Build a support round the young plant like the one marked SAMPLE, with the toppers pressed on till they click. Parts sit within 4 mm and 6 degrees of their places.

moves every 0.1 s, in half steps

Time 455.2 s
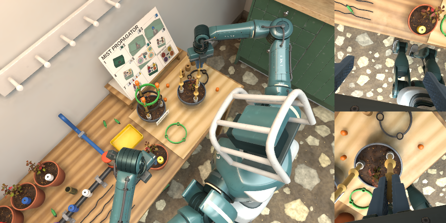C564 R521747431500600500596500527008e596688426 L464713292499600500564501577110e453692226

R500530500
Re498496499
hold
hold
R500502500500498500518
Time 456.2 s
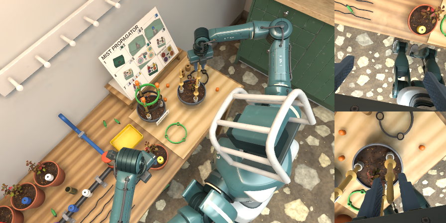C564 R521750431500600500596500528026e596688426 L464713292499600500564501577110e453692226

hold
R500498500
R500484500
R500466500
R498448499
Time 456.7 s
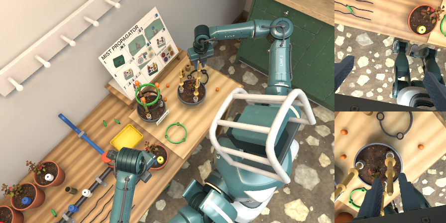C564 R521745430500600500596500528026e596687426 L464713292499600500564501577110e453692226

R498440504500502500500
R498450512500510500500
R496464525501518498500
R492480544501528498500
R489490558500534500500e479492497
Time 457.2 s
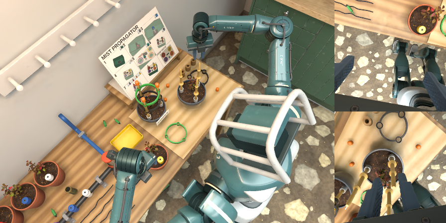C564 R520734437500600500599500512026e594684424 L464713292499600500564501577110e453692226

R489512562500538500500e477498501
R488532560500538500500
R490548552500538500500
R491556545502538501500
R492562539502538501500e484534512
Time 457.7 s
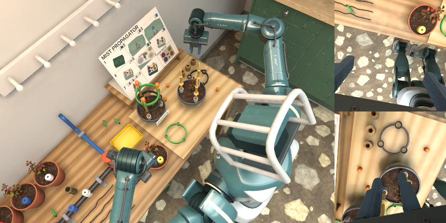C564 R517745452500600500597500477026e588687426 L464713292499600500564501577110e453692226

R495564534500538500500e484536512
R494566531500540500500
R495566527502538501500
R497568523503538499500
R495568522500538500500
